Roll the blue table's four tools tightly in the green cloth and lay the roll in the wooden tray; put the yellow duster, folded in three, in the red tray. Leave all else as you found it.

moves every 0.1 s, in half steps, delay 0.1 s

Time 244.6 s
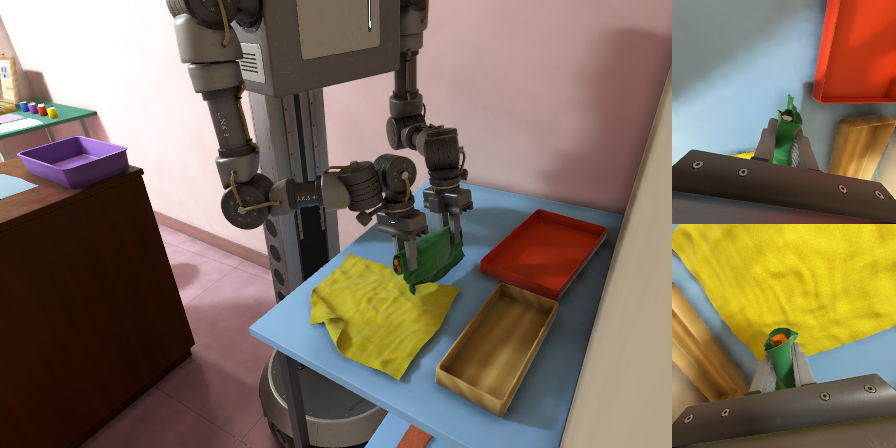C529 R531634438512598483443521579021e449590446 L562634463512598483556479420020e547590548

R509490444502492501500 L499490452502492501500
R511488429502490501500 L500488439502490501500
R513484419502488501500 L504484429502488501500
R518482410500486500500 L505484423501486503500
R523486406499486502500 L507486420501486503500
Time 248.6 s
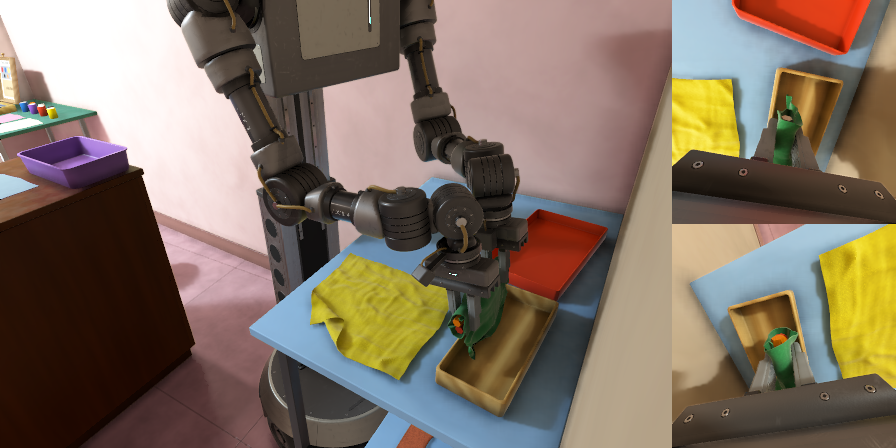C529 R548629386513598488427518566021e476580429 L572629417513598489573483434020e558581499

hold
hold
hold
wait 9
R500516500 L502516501
R502532501 L503532499
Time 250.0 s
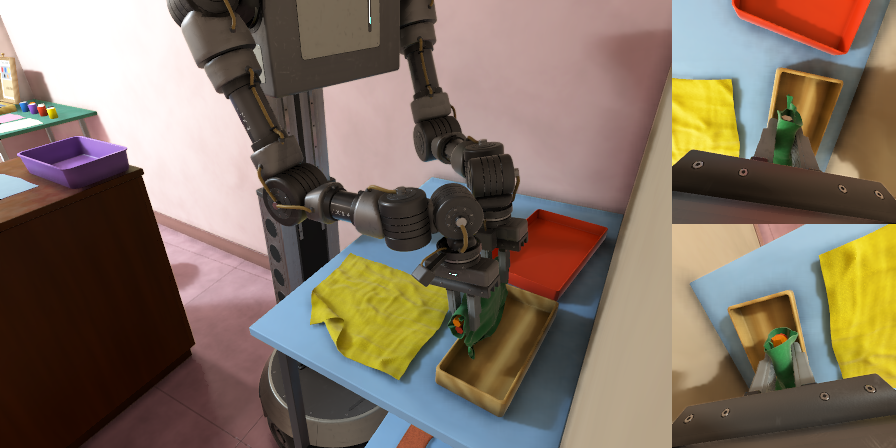C529 R548629386513598488427518566021e476580429 L572629417513598489573483434020e558581499

R505540496 L507540497
R512538491 L512538491
R519532484 L520530482
R526524476 L528522477
R530520474 L530520474
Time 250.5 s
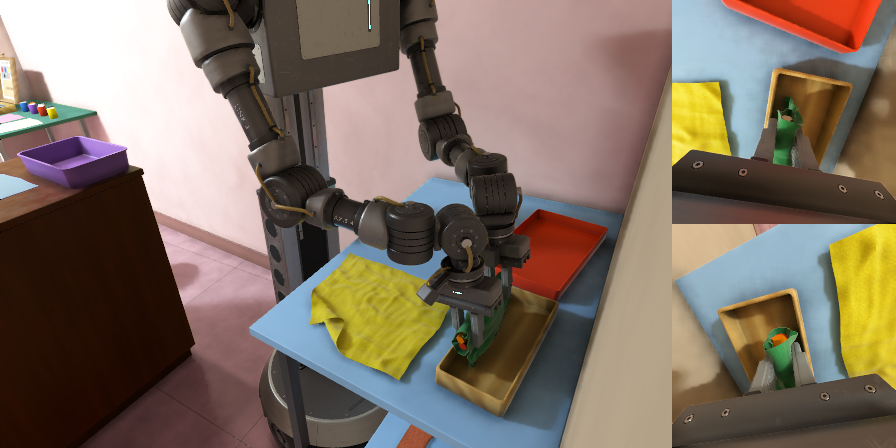C529 R551638384513598488427518566021e476578423 L575638415513598489573483434020e561580498

R529522476 L529522476
R525528478 L525526478
R521530480 L521530480
R516528486 L514530485
R510524492 L508524491
